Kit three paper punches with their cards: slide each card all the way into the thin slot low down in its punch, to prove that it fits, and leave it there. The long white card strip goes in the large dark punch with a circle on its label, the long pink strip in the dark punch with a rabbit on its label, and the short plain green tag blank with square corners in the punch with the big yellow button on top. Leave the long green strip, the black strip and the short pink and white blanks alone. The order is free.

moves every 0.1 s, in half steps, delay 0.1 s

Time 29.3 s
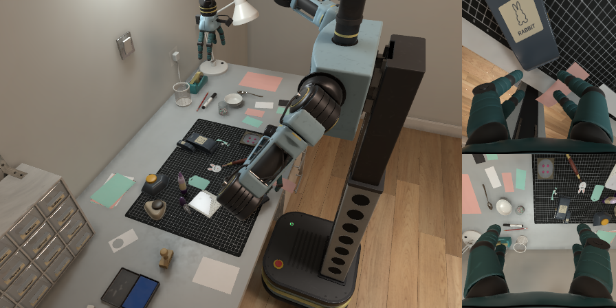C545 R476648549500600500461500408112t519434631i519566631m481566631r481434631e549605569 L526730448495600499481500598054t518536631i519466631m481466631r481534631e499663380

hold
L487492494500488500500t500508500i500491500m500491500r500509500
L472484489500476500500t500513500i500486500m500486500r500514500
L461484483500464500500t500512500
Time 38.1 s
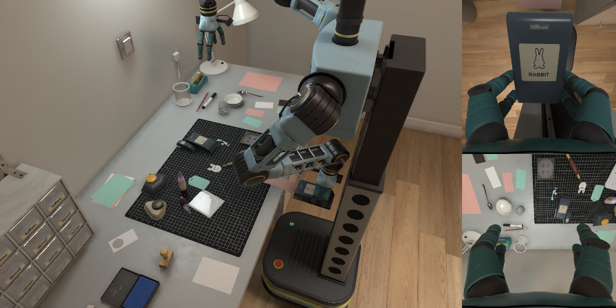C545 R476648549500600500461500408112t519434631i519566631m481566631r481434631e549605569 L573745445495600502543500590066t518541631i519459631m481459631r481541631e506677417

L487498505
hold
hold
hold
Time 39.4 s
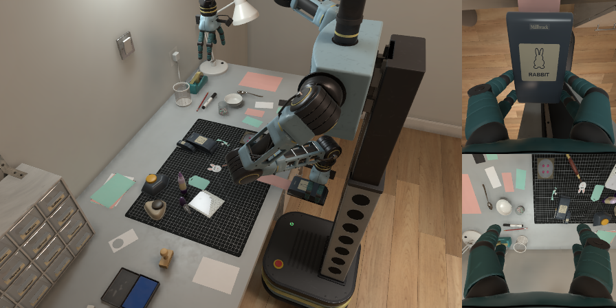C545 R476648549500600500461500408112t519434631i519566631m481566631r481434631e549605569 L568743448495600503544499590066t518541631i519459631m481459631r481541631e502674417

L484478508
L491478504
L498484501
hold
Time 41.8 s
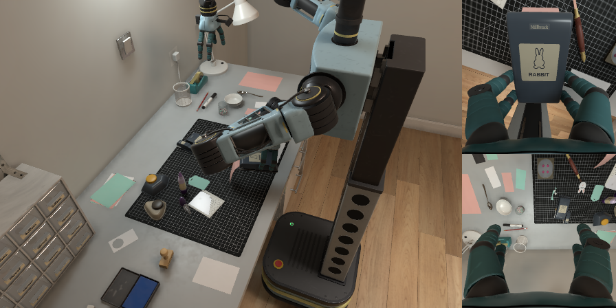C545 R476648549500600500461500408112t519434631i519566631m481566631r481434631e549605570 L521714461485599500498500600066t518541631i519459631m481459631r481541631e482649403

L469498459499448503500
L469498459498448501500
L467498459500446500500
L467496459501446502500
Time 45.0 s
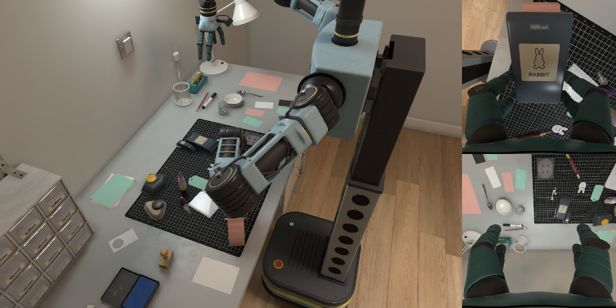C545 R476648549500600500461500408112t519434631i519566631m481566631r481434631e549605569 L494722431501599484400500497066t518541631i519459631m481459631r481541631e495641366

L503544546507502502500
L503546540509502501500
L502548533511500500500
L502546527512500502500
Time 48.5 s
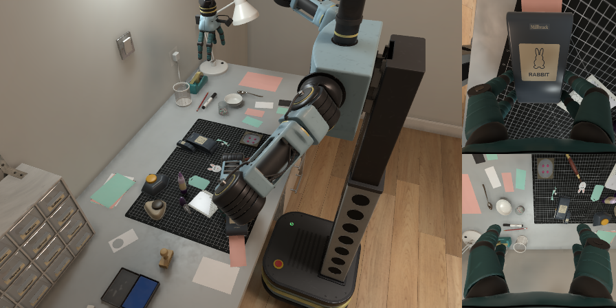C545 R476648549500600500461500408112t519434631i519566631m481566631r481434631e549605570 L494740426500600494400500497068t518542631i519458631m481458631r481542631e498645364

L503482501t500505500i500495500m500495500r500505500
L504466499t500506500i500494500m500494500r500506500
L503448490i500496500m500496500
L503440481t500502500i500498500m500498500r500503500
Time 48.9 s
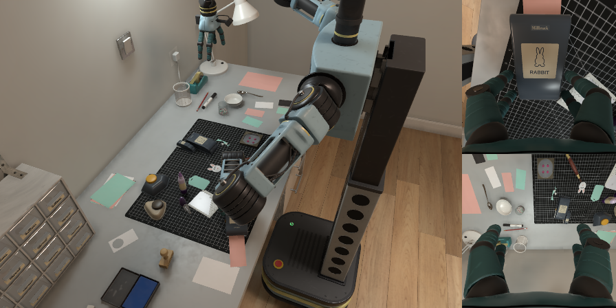C545 R476648549500600500461500408112t519434631i519566631m481566631r481434631e549605570 L494737426500600494400500497079t518548631i519453631m481453631r481547631e499644364

L502452482r500501500
hold
hold
hold
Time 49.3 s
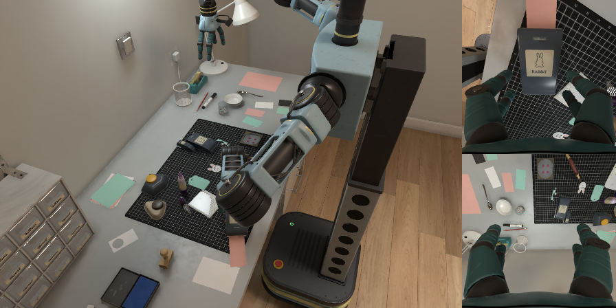C545 R476648549500600500461500408112t519434631i519566631m481566631r481434631e549605569 L494730424500600494400500497081t518549631i519452631m481452631r481548631e501640360

hold
hold
L503498458494500500500t500493500i500506500m500506500r500494500
L504498417489500500500t500487500i500512500m500512500r500488500
L506500379483500500500t500487500m500512500r500488500
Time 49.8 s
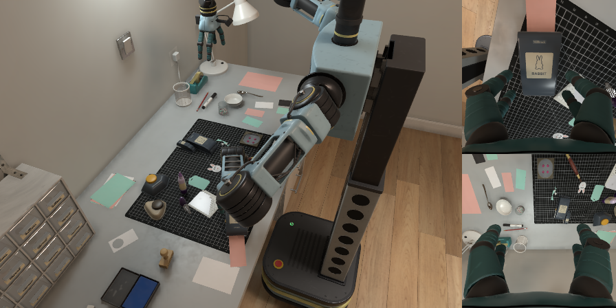C545 R476648549500600500461500408112t519434631i519566631m481566631r481434631e549605569 L494730421500600493400500498075t518545631i519454631m481454631r481546631e501639359

L507500364481500501500t500488500i500512500m500512500r500488500
L505504360480500499500t500488500i500512500m500512500r500488500
L504506363483500500500t500488500i500512500m500512500r500488500
L506516367487498499500t500488500i500512500m500512500r500488500
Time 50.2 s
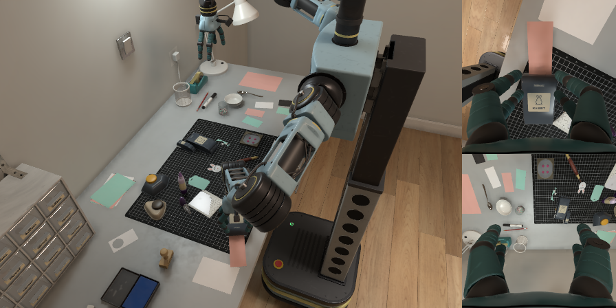C545 R476648549500600500461500408112t519434631i519566631m481566631r481434631e549605569 L494730401500599484400500498045t518529631i519468631m481468631r481532631e509632351

L505522369t500489500i500513500m500512500r500488500
L504530374t500495500i500511500m500511500r500489500
L503534383t500496500i500506500m500506500r500494500
L503534402t500497499i500505498m500505498r500495498
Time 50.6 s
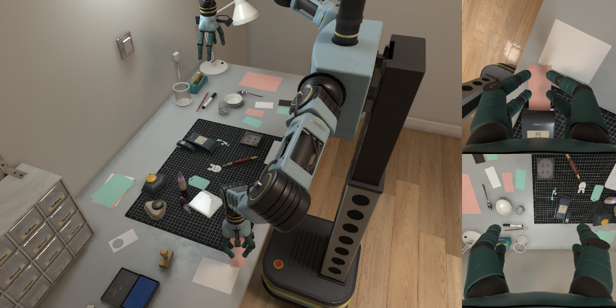C545 R476648549500600500461500408112t519434631i519566631m481566631r481434631e549605569 L495734381501598480400501497021t518518631i519482631m481481631r481519631e517624346

L503534426t500488496i500516494m500516494r500484494
L503532454t500496499i500508498m500507498r500493498
L502528478t500492497i500515494m500515494r500485494
Lt500506502i500492503m500492503r500507503
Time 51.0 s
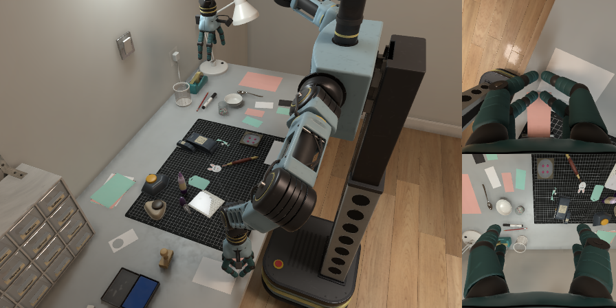C545 R476648549500600500461500408112t519434631i519566631m481566631r481434631e549605569 L495740369501598480400500497001t518511629i519493628m481492628r481508628e519623345

L502510499
hold
hold
hold
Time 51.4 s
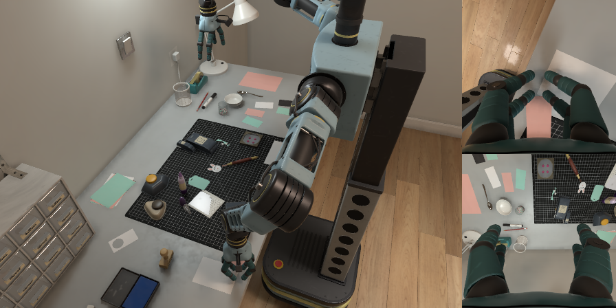C545 R476648549500600500461500408112t519434631i519566631m481566631r481434631e549605569 L495742369501598479400500497016t518516631i519484631m481484631r481515631e518624346

hold
L502500499r500501500
hold
L502502499
L503502501
L503502507
L503502512499502503500
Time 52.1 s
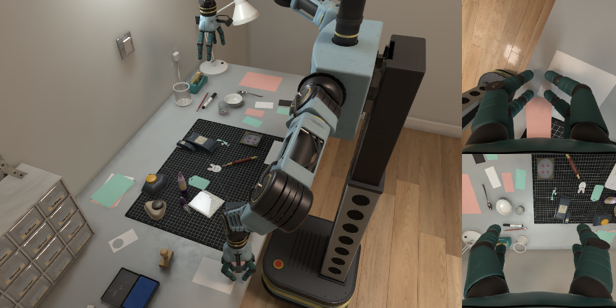C545 R476648549500600500461500408112t519434631i519566631m481566631r481434631e549605569 L495742369501598479400500497016t518516631i519484631m481484631r481516631e518624346

L502502516
L500502517
L500500517
L500500517500500500500
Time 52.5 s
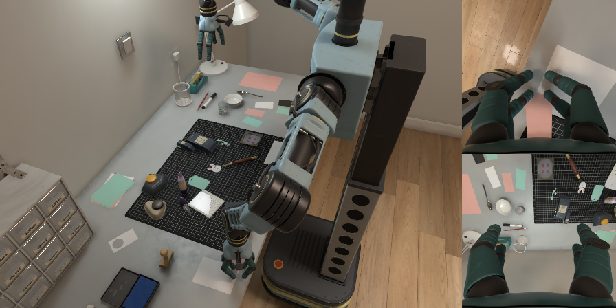C545 R476648549500600500461500408112t519434631i519566631m481566631r481434631e549605569 L495743371500598479400499498016t518516631i519484631m481484631r481516631e517625346

L502502516
L503502518
L502502516
L502502516
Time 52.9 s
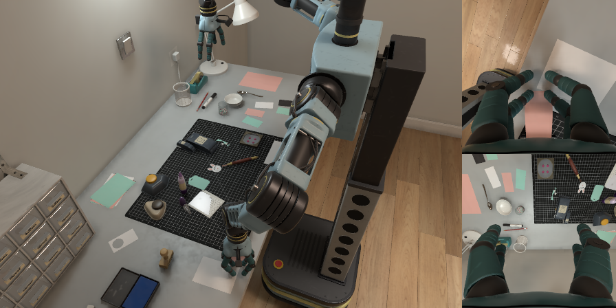C545 R476648549500600500461500408112t519434631i519566631m481566631r481434631e549605569 L495743374500598479400499497016t518516631i519484631m481484631r481516631e516626347

L501502513
L500502511
L501502508
Lr500501501
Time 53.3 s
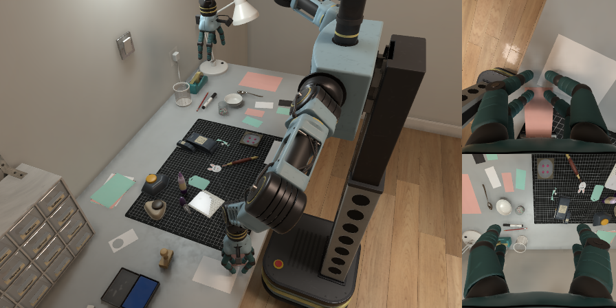C545 R476648549500600500461500408112t519434631i519566631m481566631r481434631e549605569 L495743375500598479400500498016t518516631i519484631m481484631r481516631e516627347

hold
hold
hold
Lm500499501
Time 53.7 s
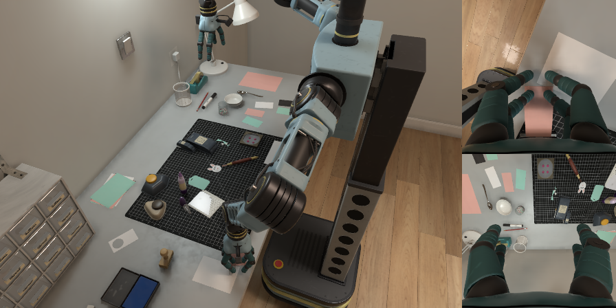C545 R476648549500600500461500408112t519434631i519566631m481566631r481434631e549605569 L495743376500598479400499498016t518516631i519484631m481484631r481515631e515627347

hold
R504504494500494500500t500505500i500495500m500495500r500505500 L502500499i500501500m500500501r500499500
R508524471496472501500 L502494499t500497499i500506498m500505498r500494498
R512546444492446501500t500505500 L502488499t500495498i500509497m500508497r500491497
R517562422488426503500t500504500i500496500m500496500r500504500 L502482499
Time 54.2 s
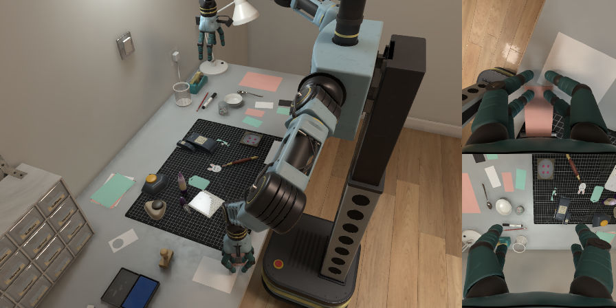C545 R476649548500600500464500407108t519438631i519562631m481562631r481438631e549605570 L495743376500598479400500498015t518516630i519485631m481485631r481515631e516627347

R520570413486416503500t500504500i500496500m500496500r500504500 L500478504t500497499
R521572410485412506500t500504500i500496500m500496500r500504500 L497482525t500504502i500496502m500495502r500505502
R521572410486410508500t500504500i500496500m500496500r500504500 L493488543499500498500t500501501i500499501m500499501r500501501
R521572410486410508500t500504500i500496500m500496500r500504500 L493498552t500502502i500494503m500495503r500506503
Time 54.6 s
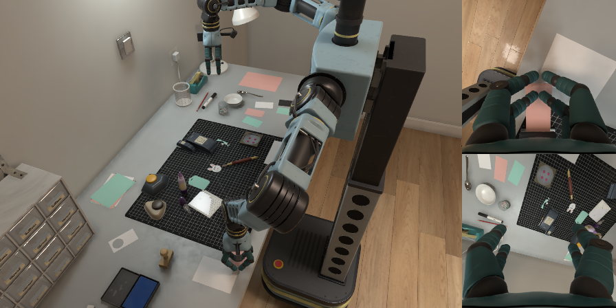C545 R478659535500600494505494400099t519443631i519558631m481558631r481442631e548611570 L495740376500598479400499498004t518512629i519492629m481491629r481508629e516626347

R521574410487412510500t500504500i500496500m500496500r500504500 L495504547
R520574408485412512500t500504500i500496500m500496500r500504500 L498508533i500496501m500497501r500504501
R522574408485412512500t500504500i500496500m500496500r500504500 L500512517
R522572408484412515500t500504500i500496500m500496500r500504500 L502512506i500499500
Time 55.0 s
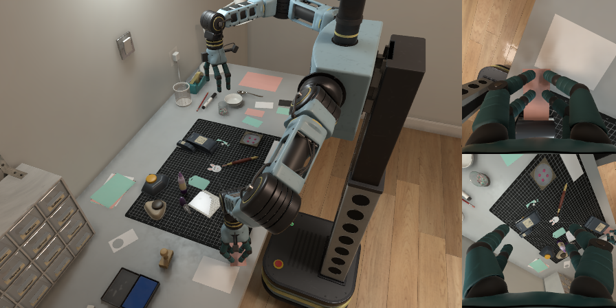C545 R481670521500599487550489414089t519448631i519553631m481553631r481447631e546617569 L493740384501598479400500498011t518514631i519487631m481487631r481513631e513629349

R522572408485412517500t500504500i500496500m500496500r500504500 L503510501
R520572408486414518500t500504500i500496500m500496500r500504500 L503508501
R521574410486414518500t500504500i500496500m500496500r500504500
R521574410485414521500t500504500i500496500m500496500r500504500
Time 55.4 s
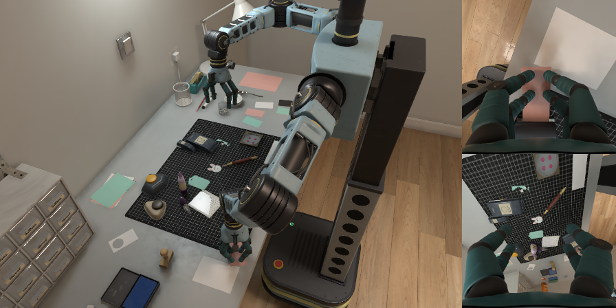C545 R484683505501598479587489452079t519453631i519548631m481548631r481451631e542626565 L493742384501598479400500497012t518514631i519486631m481486631r481514631e512631349

R521574410485414523500t500504500i500496500m500496500r500504500
R519574411486414525500t500504500i500496500m500496500r500504500
R518574409486416525500t500504500i500496500m500496500r500504500e479544463
R518574409485416527500t500505500i500496500m500496500r500504500e477542458
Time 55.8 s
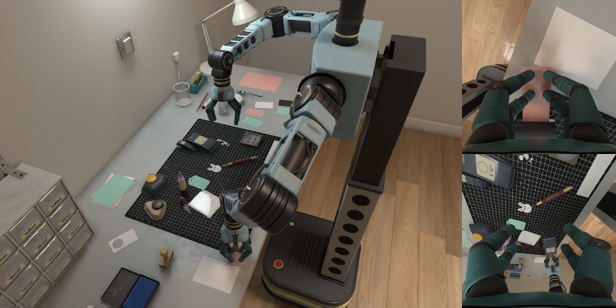C545 R487695491501596472600498497070t519458631i519544631m481544631r481456631e538633560 L493742384501598479400500497012t518514631i519486631m481486631r481514631e512631349

R518574409485416527500t500504500i500496500m500496500r500504500e481544456 Lr500500501
R521574410484416530500t500505500i500496500m500496500r500504500 Lm500500501
R521574410485418532500t500505500i500496500m500496500r500504500
R521574410485418534500t500505500i500496500m500496500r500504500
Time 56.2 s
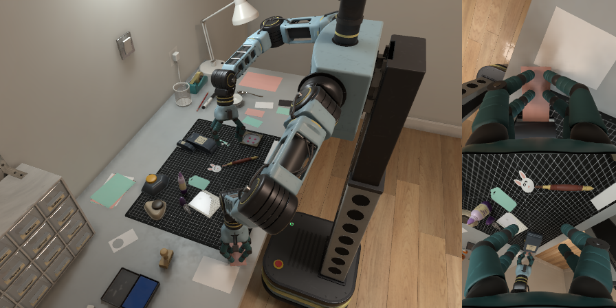C545 R489706476502594465590513540061t519463631i519540631m481540631r481460631e535640553 L493742384501598479400500497012t518514631i519486631m481486631r481514631e512631349

R519574411486418536500t500505500i500495500m500495500r500505500
R517574412487420537500t500505500i500495500m500495500r500505500
R516574414485420538500t500505500i500495500m500495500r500505500
R514576421486420540500t500505500i500495500m500495500r500505500
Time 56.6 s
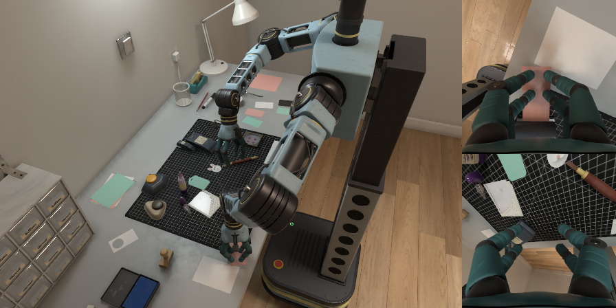C545 R492718462502591459561531573050t519469631i519535631m481535631r481465631e534648544 L493742384501598479400500497012t518514631i519486631m481486631r481514631e512631349

R512576431486422540500t500506500i500495500m500495500r500505500
R508576443484422543500t500506500i500495500m500495500r500505500 Lm500499500
R506576455486428542500t500506500i500494500m500494500r500506500 Lr500501500
R502570463491448532500t500506500i500494500m500494500r500506500
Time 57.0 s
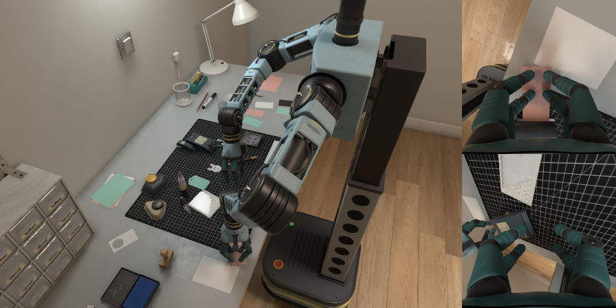C545 R493728452503589454524545586039t519475631i519530632m481531631r481469631e534654537 L493742384501598479400500497012t518514631i519486631m481486631r481514631e512631349

R503562469t500506500i500494500m500494500r500506500
R502548478t500506500i500494500m500494500r500506500
R500536485t500506500i500494500m500494500r500506500
R502522493499500503500t500506500i500494500m500494500r500506500
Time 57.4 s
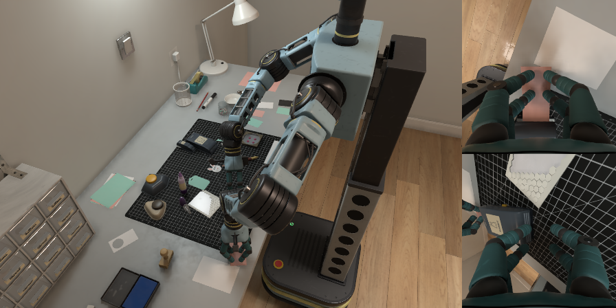C545 R494738446502587450498550587024t519483631i519523632m481523632r481477631e536660529 L493742384501598479400500497012t518514631i519486631m481486631r481514631e512631349

Rt500506500i500494500m500494500r500506500
Rt500506500i500494500m500494500r500506500
Rt500506500i500494500m500494500r500506500
Rt500506500i500494500m500494500r500506500
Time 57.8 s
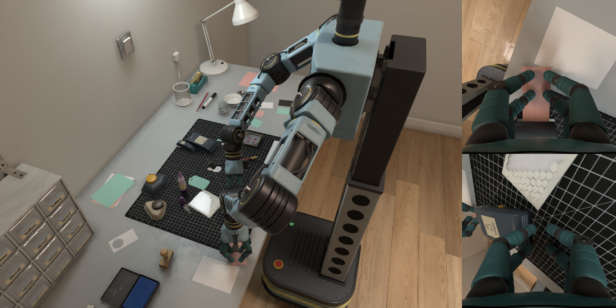C545 R494740445501587450498550587010t519490631i519516632m481516632r481483632e536661528 L493742384501598479400500498012t518514631i519486631m481486631r481514631e512631349

Ri500494500m500494500r500506500
Ri500494500m500494500r500506500
Ri500494500m500494500r500506500 Lr500501501
R503498501i500494500m500494500r500506500
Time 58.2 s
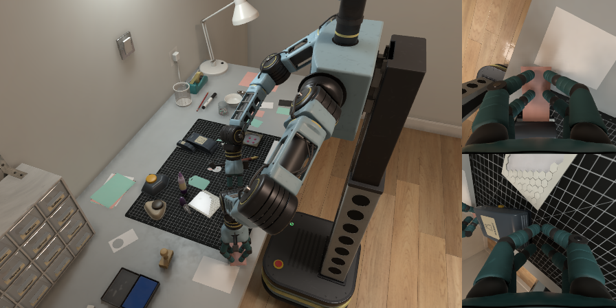C545 R494741445501587450498550587000t519495632i519510632m481510632r481490632e536661528 L493742384501598479400500498012t518514631i519486631m481486631r481514631e512631349

Rt500503498i500496498m500496498r500504498
Rt500506497i500491496m500492496r500508496
Rt500504498i500494497m500496497r500504497
Rm500495498r500504498
Rm500496498
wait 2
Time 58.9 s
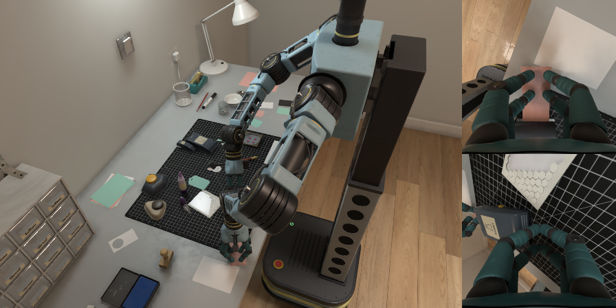C545 R494740445501587450498550587000t519495631i519508631m481506631r481494631e536661528 L493742384501598479400500498012t518514631i519486631m481486631r481514631e512631349

R500502496 Lr500502501
R499506486i500495497
R499506477
R502504471
R502502471t500502499i500495498 Lm500499501
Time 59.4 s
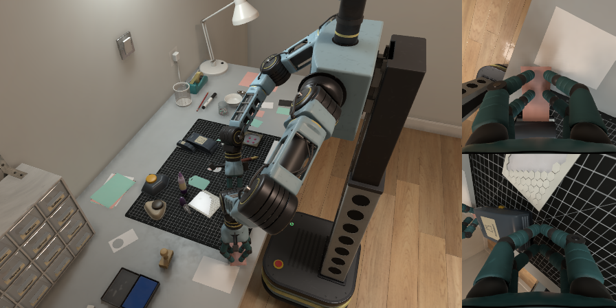C545 R493741443501587450498550587000t519496631i519508631m481506631r481494631e536661525 L493742384501598479400500498012t518514631i519486631m481486631r481514631e512631349

R502500478
R502500482
R503498486
R503498486
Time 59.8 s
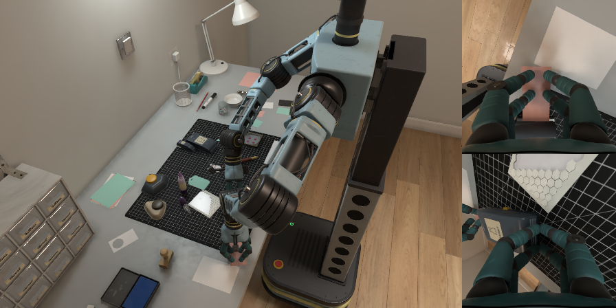C545 R493742440501587450498550587000t519495631i519508631m481506631r481494631e536662522 L493742384501598479400500498012t518514631i519486631m481486631r481514631e512631349

R503498486t500504498i500493497m500494498r500506498 Lm500498500
R502500488t500505498i500491496m500493497r500507497
R501500491
R502500493
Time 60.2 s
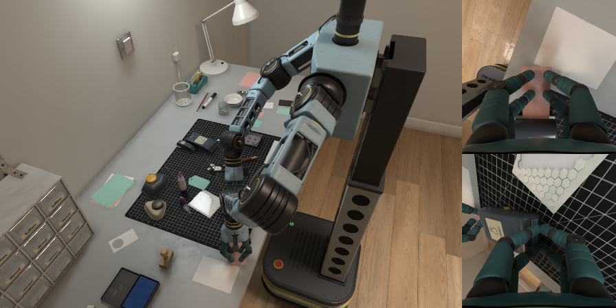C545 R494741438501587450498550587000t519496631i519508631m481507631r481495630e536662520 L493742384501598479400500497012t518514631i519486631m481486631r481514631e512631349

Rt500505498m500492497
hold
hold
Lr500503501
